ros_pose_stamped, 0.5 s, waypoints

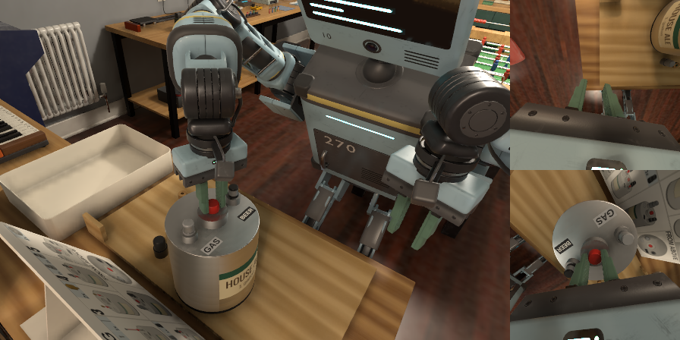R 573 -119 1032, 0 0 -100, 93 -38 0, 22. L 476 184 1076, 0 0 -100, -27 -96 -1, 30. Base. Camera 889 169 1432, -67 -43 -61, -57 82 5
right_pose: {position: {x: 0.5728, y: -0.1193, z: 1.0323}, orientation: {x: -0.830, y: -0.557, z: -0.001, w: 0.000}}
right_gripper: {position: 0.0224}
left_pose: {position: {x: 0.4762, y: 0.1839, z: 1.0760}, orientation: {x: -0.991, y: 0.137, z: -0.001, w: 0.002}}
left_gripper: {position: 0.0298}
base: {forward: 0.0000, left: 0.0000, turn_left: 0.000}

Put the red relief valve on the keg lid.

right_pose: {position: {x: 0.5725, y: -0.1194, z: 1.0323}, orientation: {x: -0.830, y: -0.557, z: -0.001, w: 0.000}}
right_gripper: {position: 0.0354}
left_pose: {position: {x: 0.4764, y: 0.1841, z: 1.0759}, orientation: {x: -0.991, y: 0.137, z: -0.001, w: 0.002}}
base: {forward: -0.0002, left: -0.0001, turn_left: 0.000}
